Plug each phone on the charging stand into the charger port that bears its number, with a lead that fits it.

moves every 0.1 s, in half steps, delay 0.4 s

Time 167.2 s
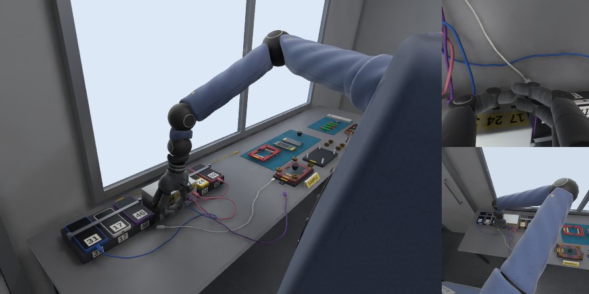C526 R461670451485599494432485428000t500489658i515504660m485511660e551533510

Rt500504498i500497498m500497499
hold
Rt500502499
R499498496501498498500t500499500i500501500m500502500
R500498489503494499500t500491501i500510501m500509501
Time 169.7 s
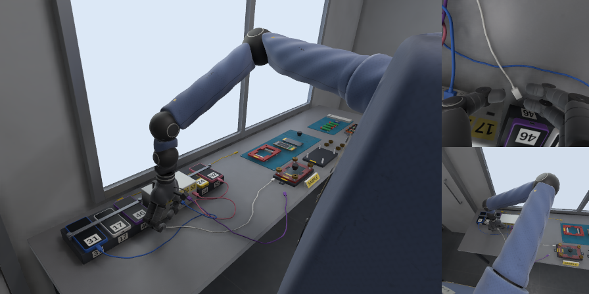C526 R458673442495600501455498411032t500472659i515526660m485526660e532530500

hold
hold
hold
R496512501502496501500
R493526502502492501500
R496528501500494500500
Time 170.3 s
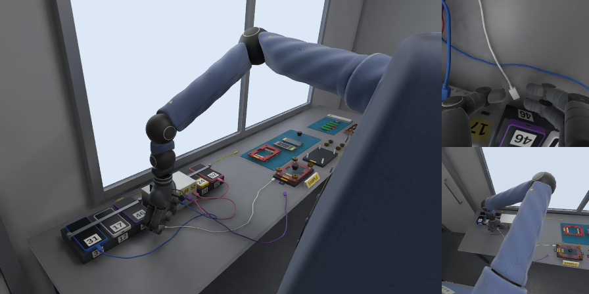C526 R457674441495600501458499409032t500472659i515526660m485526660e530530499

R498522499
R501512498
hold
hold
hold
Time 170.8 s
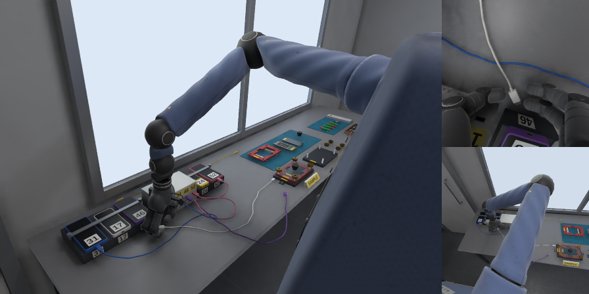C526 R456680442495600501462500408032t500472659i515526660m485526660e529534498

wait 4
Rt500506500i500496501m500495500
hold
Ri500495500m500495500
Rt500503500i500496500m500496500
Rt500499499i500499499m500499499
Rt500501499i500498499m500498499
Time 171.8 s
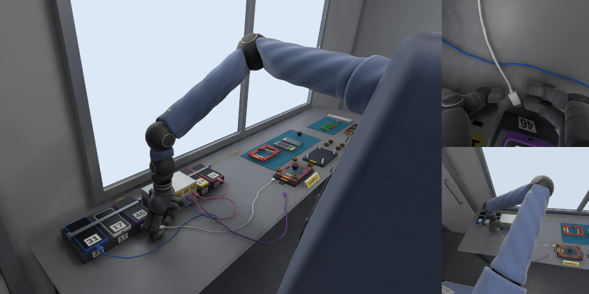C526 R456681442495600501462500408027t500475659i515525660m485524660e529535498

R501498498t500502499i500498499m500497499
Rt500502499
Ri500498500
Rt500502500i500498500m500498500
hold
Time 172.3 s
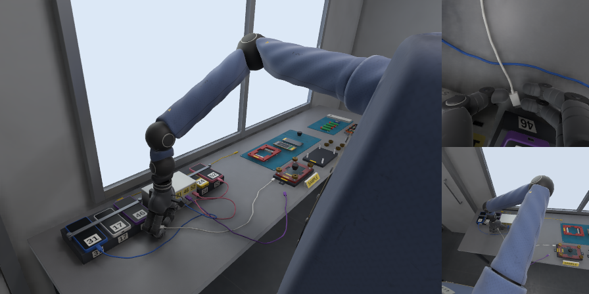C526 R456681442495600502462500408020t500478658i515520659m485520660e529535498

Rm500498500
Ri500499500
hold
hold
hold
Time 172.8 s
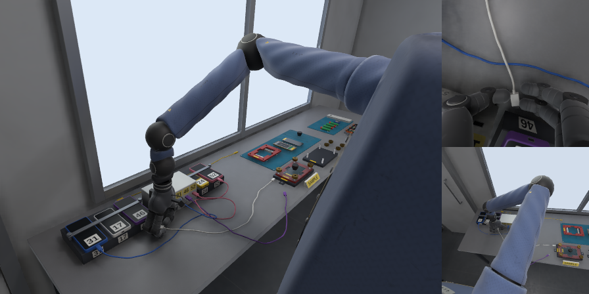C526 R456681442495600502462500408015t500480658i515518659m485518659e529535498

Rt500502499i500499500m500498500
Ri500498500
R501494498t500502499m500498499
R501488496m500498499
R504482495t500502500i500499500m500498499
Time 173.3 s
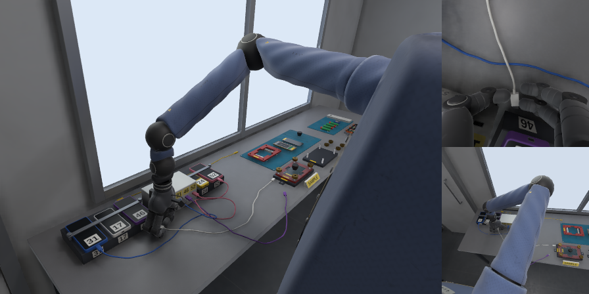C526 R456681442495600502462500408014t500480658i515517659m485517660e529535498

R505478493t500502500i500499500m500498500
R505476493t500502500i500498500m500498500e501482498
R505472493t500504501i500497501m500497501
R505476493i500497501m500496501
Rt500504501i500496501m500496501
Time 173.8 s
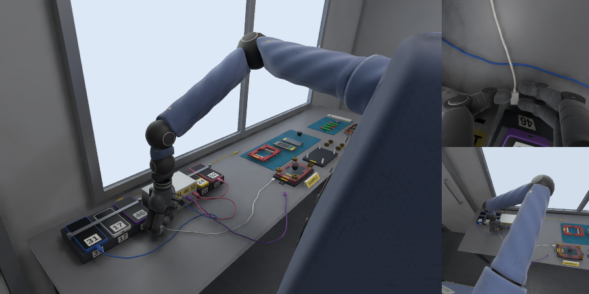C526 R457678442495600502462500408010t500483657i515515659m485515659e530533499

Rt500504500i500495500m500495500
Rt500504500i500495500m500496500
Rt500504500
Rt500501499i500499499m500499499
Rt500499499i500501499
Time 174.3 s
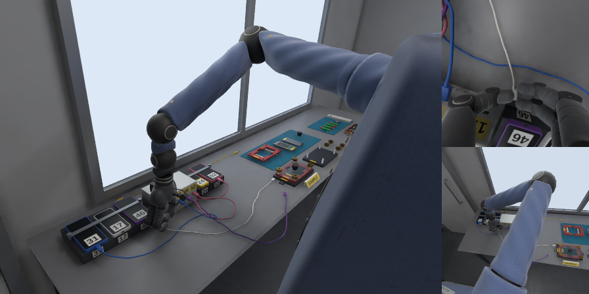C526 R458673441495600502462500408001t500488658i515511660m485510660e530529499

Rt500494500i500506500m500505500
Rt500489501i500511501m500512501
Rt500488501i500512501m500513501
hold
hold
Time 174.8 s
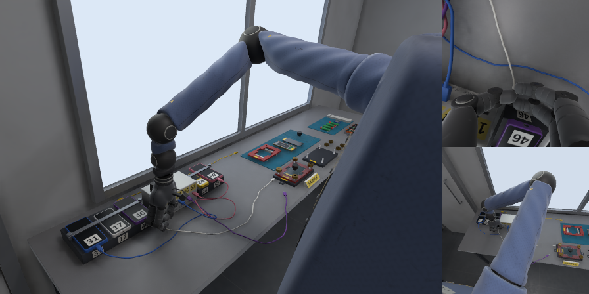C526 R458674441495600502462500408000t500489657i515509659m485508659e530529499

Rt500499500
hold
hold
hold
R496506501
R492516506
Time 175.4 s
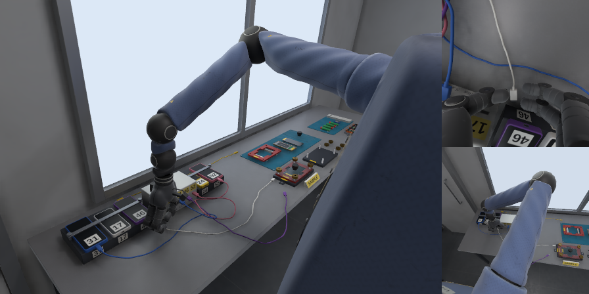C526 R458674441495600502462500408021t500477658i515521660m485521660e530529499

R492522506500502500500
R492524504
R497520501
R501514498
hold
hold
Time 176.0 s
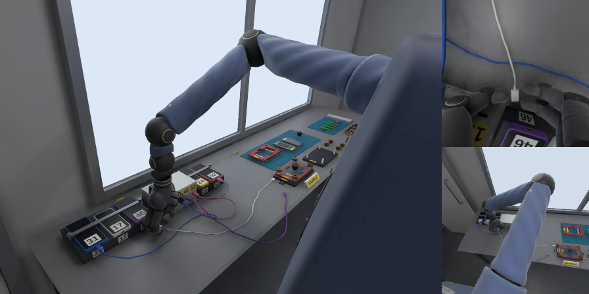C526 R456678442495600501461499408021t500477658i515521660m485521660e529533498

hold
R498498499
hold
hold
Ri500501500
hold
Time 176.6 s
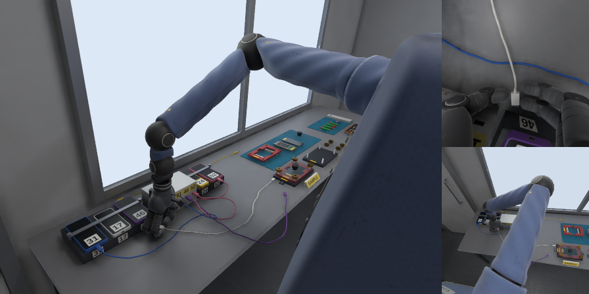C526 R456681443495600501461499408021t500477658i515520660m485521660e529535498

hold
Rt500505500i500495500m500495500
hold
Rt500505500m500495500
Rt500500501i500495500m500498500
Rt500498500i500495500m500500499
Ri500495500
Ri500495500
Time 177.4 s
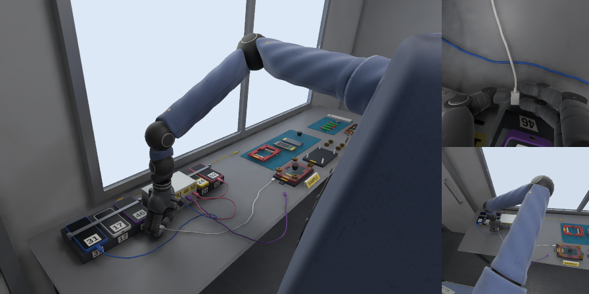C526 R456681443495600501461499408012t500482659i515517660m485517661e529535498

Ri500495500
Rt500501500i500500499
Rt500504499i500500499m500498500
Rt500506498i500498499m500496499
Ri500497499
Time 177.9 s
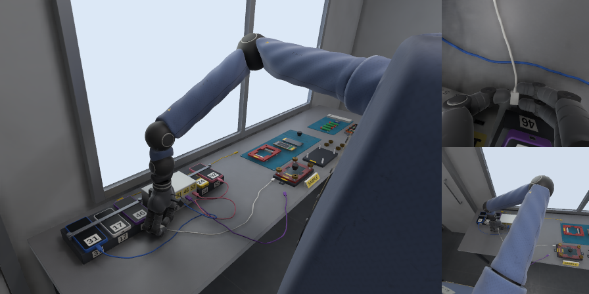C526 R456681443495600501461499408011t500480659i515510660m485517660e529535498

Rt500503499i500498499m500497499
Ri500498499
R501496498t500503499
R501490498
R501482496
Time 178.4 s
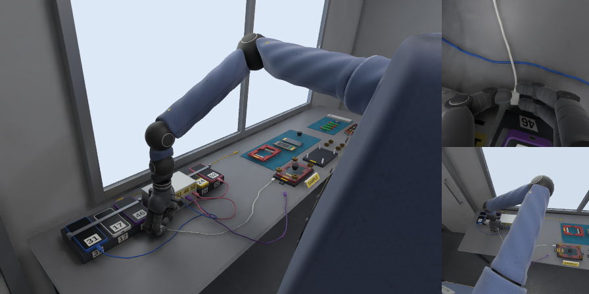C526 R456681443495600501461499408008t500483658i515510660m485516660e529535498

R502478494i500497499m500497499
R505474493t500504498e501482498
R505472493i500496498m500496499
R505478493
hold
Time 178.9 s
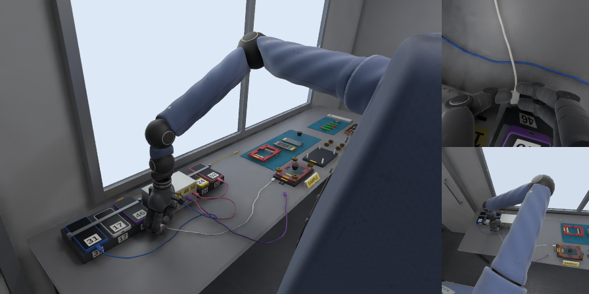C526 R456678443495600502461499408007t500483658i515510660m485515660e530533499

R501496498t500505498
hold
hold
Ri500495498m500496498
hold
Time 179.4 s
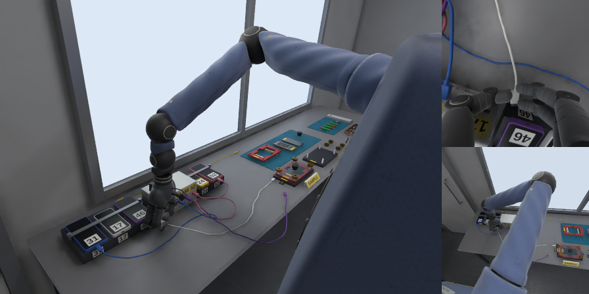C526 R457674442495600501461499408007t500483658i515510660m485515660e530530499

hold
hold
hold
R506494500499506502500
R515488501496512505500
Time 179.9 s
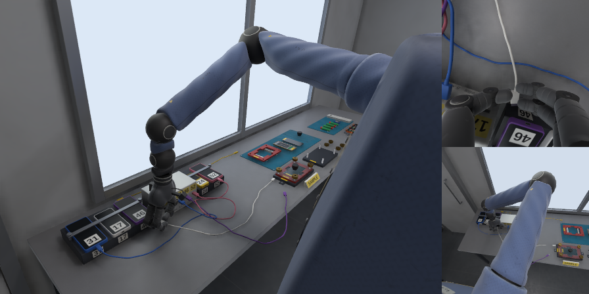C526 R457674442495600501461499408006t500483659i515510661m485515660e530530499

R524484504495518509500
R532482507493522513500
R533480508493524514500
R531480509493524514500
R520484509496520511500e555504526
R509490512497516508500
